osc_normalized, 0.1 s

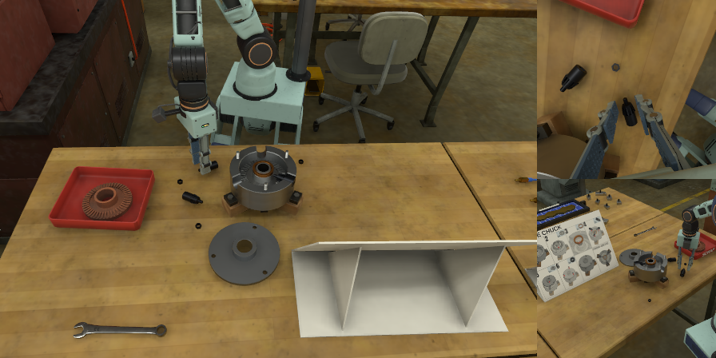R 424 -72 912, 0 0 -100, -72 -69 0, 33. Base. Camera 1079 175 1583, -68 -7 -73, -16 99 6

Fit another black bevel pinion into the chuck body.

[-0.002, -0.001, -0.035, 0.000, 0.000, 0.000, 0.52, 0.000, 0.000, 0.000]
